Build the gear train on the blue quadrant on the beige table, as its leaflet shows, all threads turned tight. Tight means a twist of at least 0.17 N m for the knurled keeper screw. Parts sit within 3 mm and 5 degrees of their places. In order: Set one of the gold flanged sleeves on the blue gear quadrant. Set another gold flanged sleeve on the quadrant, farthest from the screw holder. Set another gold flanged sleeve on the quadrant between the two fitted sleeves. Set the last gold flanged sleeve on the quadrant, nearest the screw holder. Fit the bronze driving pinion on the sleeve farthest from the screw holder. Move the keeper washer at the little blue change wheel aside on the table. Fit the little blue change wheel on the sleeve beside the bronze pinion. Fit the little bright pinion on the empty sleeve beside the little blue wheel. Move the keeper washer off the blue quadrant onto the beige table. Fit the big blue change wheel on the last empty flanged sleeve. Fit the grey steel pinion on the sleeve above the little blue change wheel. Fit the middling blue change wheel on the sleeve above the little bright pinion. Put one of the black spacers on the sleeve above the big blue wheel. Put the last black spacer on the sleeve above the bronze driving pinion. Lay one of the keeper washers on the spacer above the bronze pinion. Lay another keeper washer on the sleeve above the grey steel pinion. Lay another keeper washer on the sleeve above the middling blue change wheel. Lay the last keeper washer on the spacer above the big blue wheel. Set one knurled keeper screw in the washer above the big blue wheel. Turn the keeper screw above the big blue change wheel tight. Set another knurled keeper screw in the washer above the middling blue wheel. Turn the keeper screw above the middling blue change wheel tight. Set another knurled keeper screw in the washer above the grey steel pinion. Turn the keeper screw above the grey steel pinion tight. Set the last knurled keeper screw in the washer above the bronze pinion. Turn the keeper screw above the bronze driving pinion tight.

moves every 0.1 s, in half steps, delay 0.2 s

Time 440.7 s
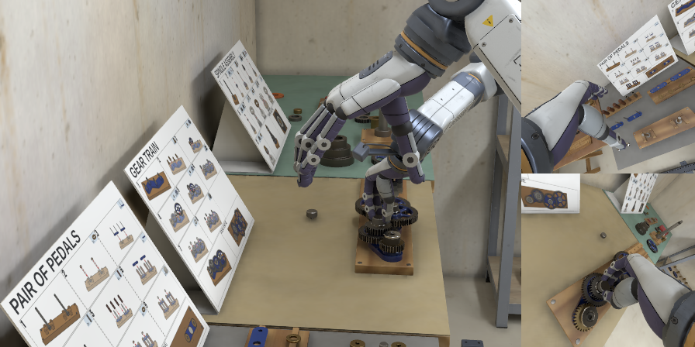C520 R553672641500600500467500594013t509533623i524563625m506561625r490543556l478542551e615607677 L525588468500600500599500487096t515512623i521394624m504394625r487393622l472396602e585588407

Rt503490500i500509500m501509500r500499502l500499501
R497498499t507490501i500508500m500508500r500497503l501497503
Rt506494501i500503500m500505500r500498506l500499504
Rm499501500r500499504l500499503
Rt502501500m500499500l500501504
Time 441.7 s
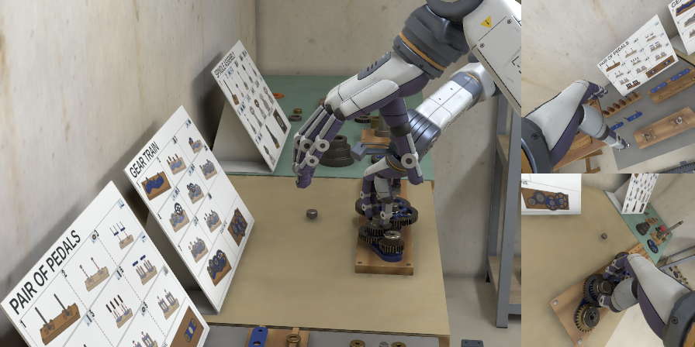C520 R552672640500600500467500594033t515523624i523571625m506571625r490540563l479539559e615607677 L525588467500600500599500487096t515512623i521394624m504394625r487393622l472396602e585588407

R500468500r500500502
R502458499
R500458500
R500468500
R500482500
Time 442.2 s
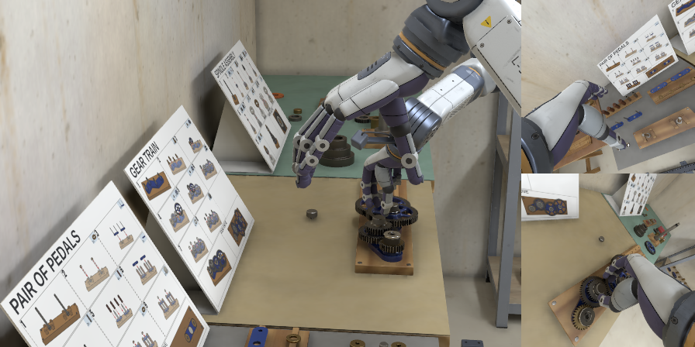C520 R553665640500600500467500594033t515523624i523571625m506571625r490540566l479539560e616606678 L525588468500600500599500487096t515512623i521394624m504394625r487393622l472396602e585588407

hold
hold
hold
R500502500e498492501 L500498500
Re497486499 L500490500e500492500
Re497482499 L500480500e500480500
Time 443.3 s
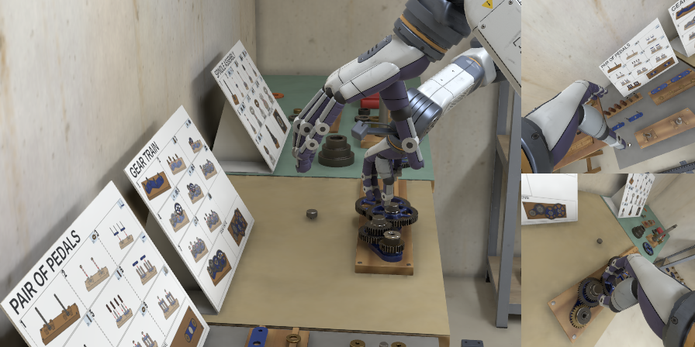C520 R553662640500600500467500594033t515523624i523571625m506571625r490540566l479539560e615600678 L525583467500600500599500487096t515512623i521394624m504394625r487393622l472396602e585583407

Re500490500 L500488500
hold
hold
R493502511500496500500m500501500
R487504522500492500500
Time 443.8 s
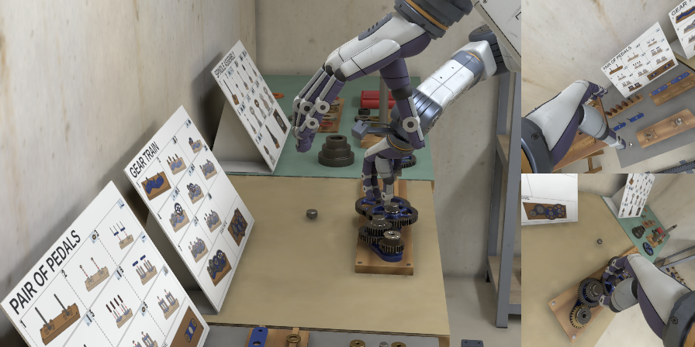C520 R553662640500600500467500594033t515523624i523571625m506571625r490540566l479539560e615597677 L525578468500600500599500487096t515512623i521394624m504394625r487393622l472396602e585578407

R474508544500486500500
R461512562500478500500
R449514581500472500500
R442516590500468500500
R440516595500466500500
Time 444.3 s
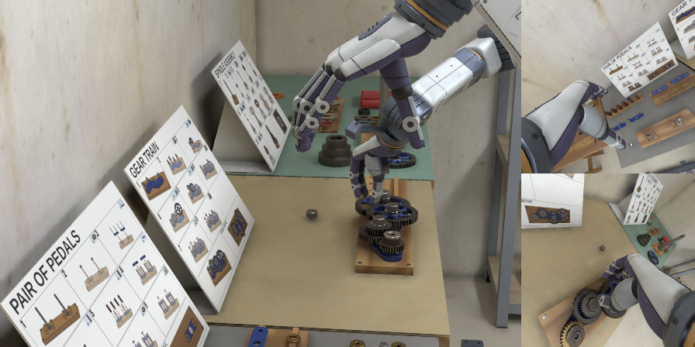C520 R547664650500600500456500590033t515523624i523571625m506572625r490540566l479539560e619595678 L525578467500600500599500487096t515512623i521394624m504394625r487393622l472396602e585578407

R440518595501466502500
R439518593501466502500
R441518593501468502500
R443520588501470502500
R452524576501472502500
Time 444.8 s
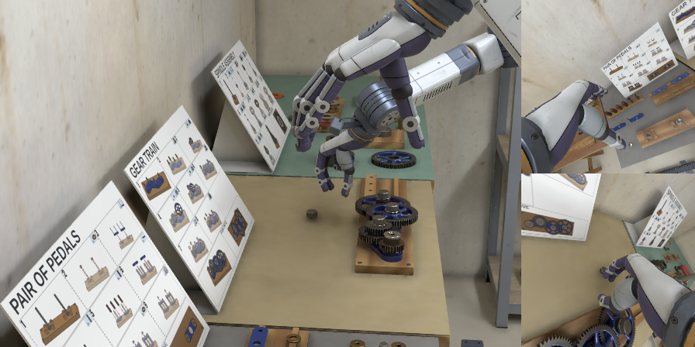C520 R532668673501600500433500574033t515523624i523571625m506572625r490540566l479539560e624593679 L525578468500600500599500487096t515512623i521394624m504394625r487393622l472396602e585578407

R460530560501478502500
R471532543500484500500e474508495
R483530523498492501500e477504496
R491522510
R497512503501498502500
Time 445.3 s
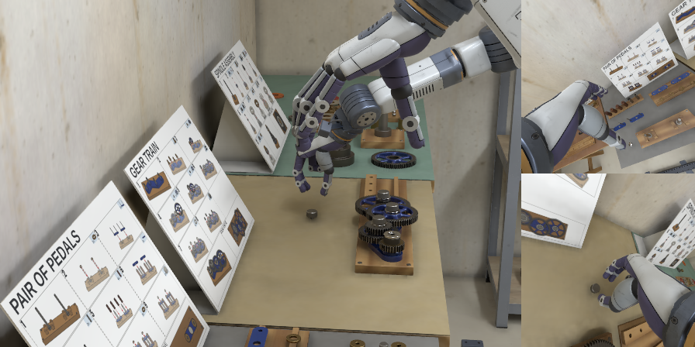C520 R523675688501600500420501560033t515523624i523571625m506572625r490540566l479539560e620595679 L525578468500600500599500487096t515512623i521394624m504394625r487393622l472396602e585578407

R500506500
hold
R500502500
hold
hold
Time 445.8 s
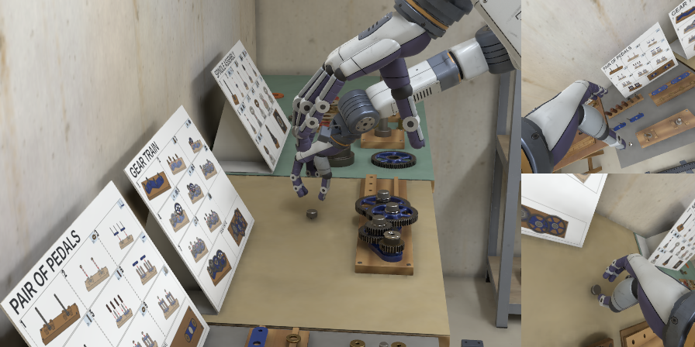C520 R522677689500600500419500559033t515523624i523571625m506572625r490540566l479539560e619596678 L525578468500600500599500487096t515512623i521394624m504394625r487393622l472396602e585578407

hold
R500514500
R502530499
R501544497
R499544498
R500538500
R500526500
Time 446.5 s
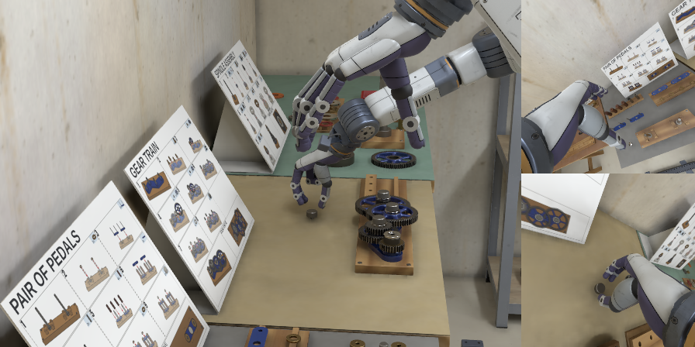C520 R522683689500600500419500559033t515523624i523571625m506572625r490540566l479539560e617597678 L525578468500600500599500487096t515512623i521394624m504394625r487393622l472396602e585578407

hold
hold
hold
R500500500t500505500i500495500m500494500
Rt500511500i500489500m500488500
Rt500506500i500494500m500494500
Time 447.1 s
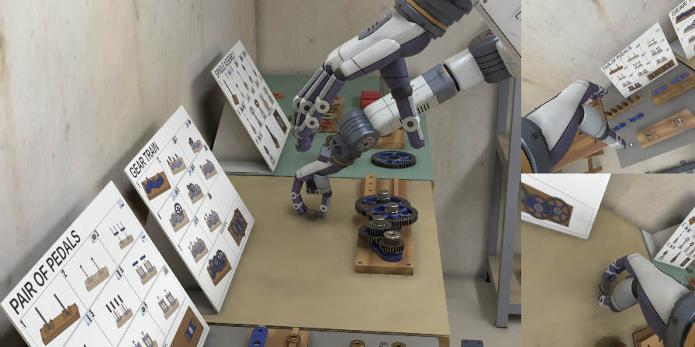C520 R522688689500600500419500559033t515523624i523571625m506571625r490540566l479539560e615600677 L525578468500600500599500487096t515512623i521394624m504394625r487393622l472396602e585578407

Rt501505499i500498499m500498499r500500499l500500499
Rt501511497i499496499m500497498r500500497l500500498
Rt502517495i499493498m499493497l501500497
R500498500t501515495r500500497
R500486500i499490497m500492497r500500497l501501497
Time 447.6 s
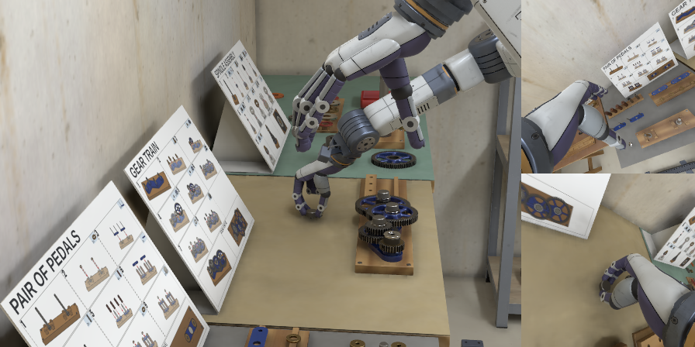C520 R522688689500600500419500559018t515531624i523564625m506564625r490540564l479539558e615600677 L525578468500600500599500487096t515512623i521394624m504394625r487393622l472396602e585578407

R499470498t501514496r500500497
R504458492500498500500r500500497l500500498
R512454481500494500500r500500497l500500498
R527454453500488500500
R542454429500480500500t502515495i499492497r500501498l500501498
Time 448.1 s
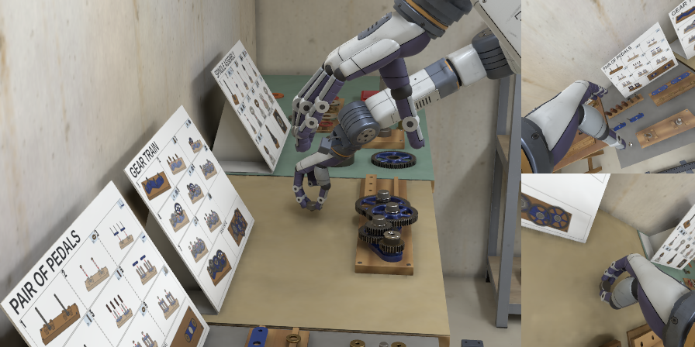C520 R523682688500600500419500558017t515531624i524563625m507563625r490540560l479540554e617598678 L525578468500600500599500487096t515512623i521394624m504394625r487393622l472396602e585578407

R552456412500476500500
R555460407499474498500
R558464404499474498500i498492498r499501499l500501499
R555466402497472499500
R558466404498472501500
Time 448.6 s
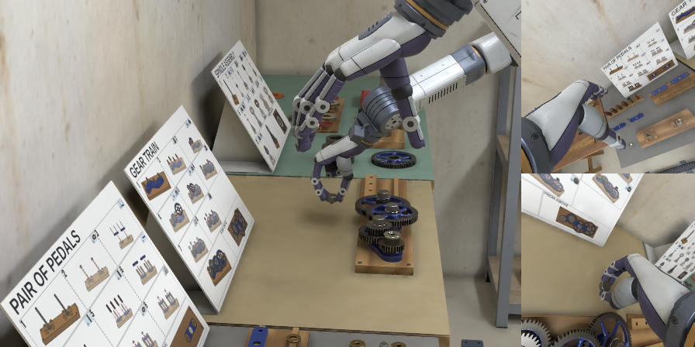C520 R533671669500600501410500543016t515531624i524563625m507563625r490541557l479541552e629592680 L525578468500600500599500487096t515512623i521394624m504394625r487393622l472396602e585578407

R556464404500472500500r500502499
R556464404499474498500
R556464404499474498500
R553470408497474499500
R549478415500476500500
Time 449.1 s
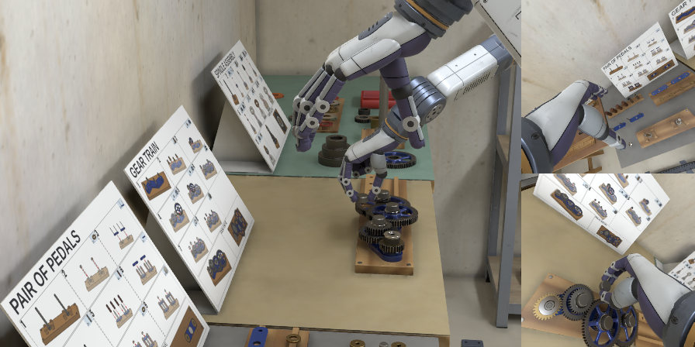C520 R547663646500600501402500522016t515532624i524563625m507563625r490543556l478541551e639588680 L525578468500600500599500487096t515512623i521394624m504394625r487393622l472396602e585578407

R542492429500480500500
R534504442499484498500
R521514464497490499500
R508518482
R502516495
